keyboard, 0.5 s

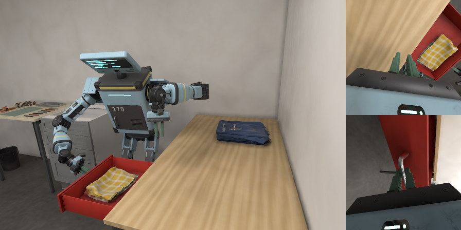R -554 707 1170, 83 45 -34, 43 -89 -15, 12. L -90 413 1039, 0 100 -9, -100 0 3, 18. Base. Camera 1448, -1 29 96, 100 5 0

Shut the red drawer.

R> d29 s12 x12
